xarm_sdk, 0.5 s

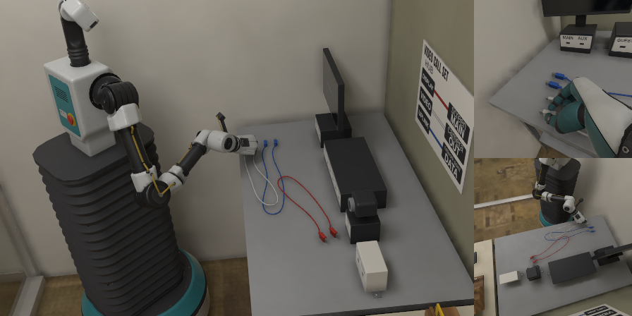R 459 -268 25, 37 56 -74, 84 -55 0, 0, tips 15 37 124, 16 57 125, 6 44 67, -9 40 59, -21 40 54. Base. Camera -677 -1600 1192, 52 64 -57, 73 -68 -10
arm.set_servo_cartesian([459.4, -268.1, 24.9, -179.9, -42.1, 56.7])
arm.set_gripper_position(0)
arm.move_thumb(15.1, 37.3, 123.9)
arm.move_index(16.1, 57.2, 125.1)
arm.move_middle(6.3, 43.7, 66.8)
arm.move_ring(-9.5, 40.0, 58.8)
arm.move_little(-21.3, 39.6, 53.7)
base.move(0.0, 0.0, 0.0)

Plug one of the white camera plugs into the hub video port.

arm.set_servo_cartesian([459.5, -268.4, 63.0, -179.9, -42.1, 56.7])
arm.move_thumb(16.0, 43.4, 122.6)
arm.move_index(16.8, 52.2, 123.7)
arm.move_middle(6.3, 44.7, 64.8)
arm.move_ring(-10.4, 41.5, 57.3)
arm.move_little(-21.1, 40.3, 52.8)
base.move(-0.1, 0.0, 0.0)
